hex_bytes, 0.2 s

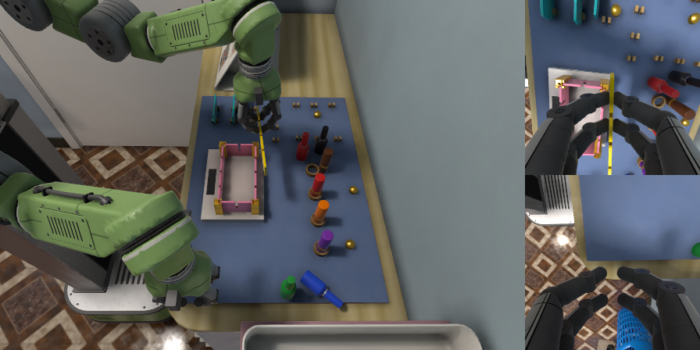R -110 572 138, 0 100 0, 100 0 1, 11, tips 18 -14 147, 18 13 146, -18 14 146, -18 -14 146. L 7 531 498, 7 100 4, 99 -7 10, 0, tips 19 5 145, 18 -8 146, -18 -8 146, -18 5 146. Base. Camera 1570, 2 83 55, 100 -2 0

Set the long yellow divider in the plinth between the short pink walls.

800800800800800800E908008008008008008008008008008008008007066768B287A7D389FFFF800800800800800800800800800800800800800800800
